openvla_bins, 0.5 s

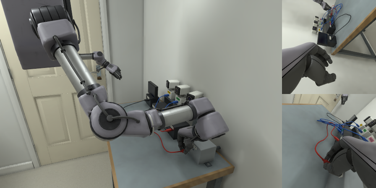R 186 238 645, 3 90 43, -32 -40 86, 5, tips 16 37 123, 21 58 126, 5 56 124, -12 43 55, -28 40 51. L -200 -143 1336, 51 65 57, -64 -16 75, 29, tips 15 -25 124, 22 -69 125, 5 -69 125, -11 -40 66, -27 -38 59. Base. Camera 514, 0 -93 -37

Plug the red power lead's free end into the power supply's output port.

131 128 129 124 122 126 0 127 128 129 128 128 128 128 128 128 128 128 128 128 128 128 128 128 128 128 128 128 78 128 128 128 128 128 128 128 128 128 128 128 128 128 128 128 128 128 128
